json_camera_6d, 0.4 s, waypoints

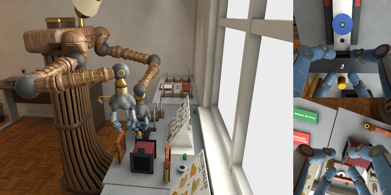R -116 145 1116, 2 94 34, 58 -29 76, 44, tips 0 -32 179, 32 0 179, 0 32 179, -32 0 179. L -39 212 1554, 3 94 34, 80 -22 56, 53, tips 0 37 178, 35 3 177, -3 -35 177, -36 -4 177. Base. Camera 835, -2 -94 -34
{"right": {"position": [-0.116, 0.145, 1.116], "rotation": [-0.813, -0.178, 0.554, 0.581, -0.289, 0.761], "gripper": 0.044, "thumb": [0.000, -0.032, 0.179], "index": [0.032, 0.000, 0.179], "middle": [0.000, 0.032, 0.179], "ring": [-0.032, 0.000, 0.179]}, "left": {"position": [-0.039, 0.212, 1.554], "rotation": [-0.599, -0.257, 0.758, 0.800, -0.223, 0.557], "gripper": 0.053, "thumb": [0.000, 0.037, 0.178], "index": [0.035, 0.003, 0.177], "middle": [-0.003, -0.035, 0.177], "ring": [-0.036, -0.004, 0.177]}, "base": [0.000, 0.000, 0.000]}

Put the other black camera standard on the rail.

{"right": {"position": [-0.116, 0.145, 1.116], "rotation": [-0.813, -0.178, 0.554, 0.581, -0.289, 0.761], "gripper": 0.044, "thumb": [0.000, -0.032, 0.179], "index": [0.033, 0.000, 0.179], "middle": [0.000, 0.032, 0.179], "ring": [-0.033, 0.000, 0.179]}, "left": {"position": [-0.039, 0.213, 1.555], "rotation": [-0.599, -0.256, 0.759, 0.800, -0.223, 0.557], "gripper": 0.059, "thumb": [0.000, 0.041, 0.178], "index": [0.038, 0.002, 0.177], "middle": [-0.003, -0.039, 0.177], "ring": [-0.039, -0.002, 0.178]}, "base": [0.000, 0.000, 0.000]}
